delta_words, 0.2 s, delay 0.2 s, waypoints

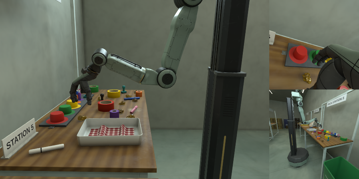R -279 282 987, 1 100 -1, -85 1 53, 87, tips 20 2 149, 30 107 150, 8 110 150, -13 48 80. Base. Camera 1246, 0 22 98, 100 -1 0

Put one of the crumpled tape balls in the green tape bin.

R left 16 down 22 away 36 tipaway 1 cw 7 close 32t500518500i500486500m500483500r500500500
